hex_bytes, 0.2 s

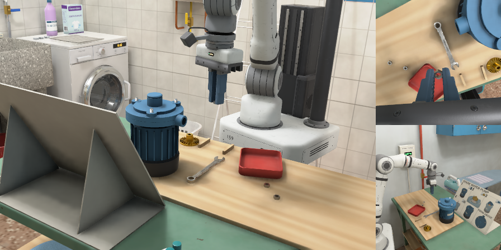R 75 277 927, 0 100 0, -63 0 78, 12. Base. Camera 493, 1 35 94, 100 -3 0

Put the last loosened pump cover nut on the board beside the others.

6E262E8DD7EF80374AFFF800800800
